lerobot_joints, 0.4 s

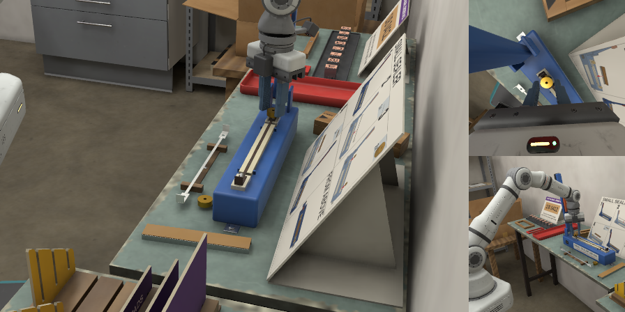R joints 7 45 76 0 60 -46, 701 -77 93, 0 0 -100, 63 -78 0, 30. Torso joints 443. Base. Camera 506 -1198 592, 10 88 -47, 100 -9 4
{"j1.pos": 6.9, "j2.pos": 44.6, "j3.pos": 75.9, "j4.pos": 0.1, "j5.pos": 59.8, "j6.pos": -46.1, "grip.pos": 28, "t1.pos": 442.9, "forward.pos": 0.0, "left.pos": 0.0, "turn_left.pos": 0.0}

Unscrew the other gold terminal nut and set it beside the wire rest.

{"j1.pos": 7.0, "j2.pos": 44.8, "j3.pos": 75.6, "j4.pos": 0.6, "j5.pos": 59.9, "j6.pos": -63.6, "grip.pos": 19, "t1.pos": 442.9, "forward.pos": 0.0, "left.pos": 0.0, "turn_left.pos": 0.0}
